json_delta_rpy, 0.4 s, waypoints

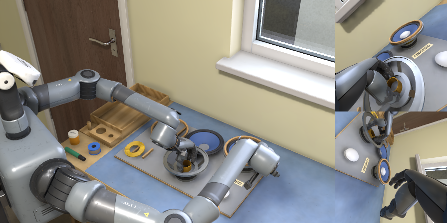R 718 -349 189, 62 -11 -78, 23 97 5, 67, tips 17 5 124, 27 88 125, 6 89 125, -13 40 66. L 589 -67 69, 0 -2 -100, -97 -26 0, 47, tips 17 -15 124, 26 -78 125, 6 -78 125, -13 -40 64. Base. Camera -146 -1007 1193, 46 66 -59, 80 -60 -4

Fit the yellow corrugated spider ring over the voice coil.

{"right": {"position": {"x": -0.1, "y": 0.2, "z": 0.1}, "thumb": {"thumb_x": 0.1, "thumb_y": 0.0, "thumb_z": 0.0}, "index": {"index_x": -0.1, "index_y": 0.1, "index_z": 0.0}, "middle": {"middle_x": 0.0, "middle_y": 0.2, "middle_z": 0.0}, "ring": {"ring_x": 0.0, "ring_y": 0.0, "ring_z": -0.1}}, "left": {"position": {"x": -0.1, "y": 0.5, "z": 84.0}, "grip": 0.48, "thumb": {"thumb_x": 0.0, "thumb_y": 0.2, "thumb_z": 0.0}, "index": {"index_x": -0.2, "index_y": 0.2, "index_z": 0.0}, "middle": {"middle_x": 0.0, "middle_y": 0.2, "middle_z": 0.0}, "ring": {"ring_x": -0.1, "ring_y": 0.0, "ring_z": 1.8}}, "base": {"forward": -0.1, "left": 0.0, "turn_left": 0.0}}
